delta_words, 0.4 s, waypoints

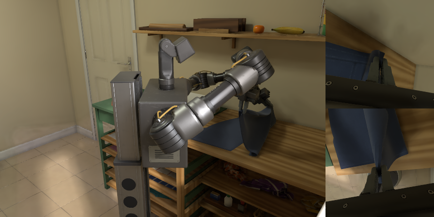R 368 482 1280, -3 97 24, 76 18 -63, 10. L 627 584 1612, 73 67 9, 62 -60 -50, 7. Base. Camera 704, -1 34 94, 100 4 0

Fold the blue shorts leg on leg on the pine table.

R left 4 away 3 tipaway 0 close 4 L left 1 away 2 tipaway 0 open 1 B500500501
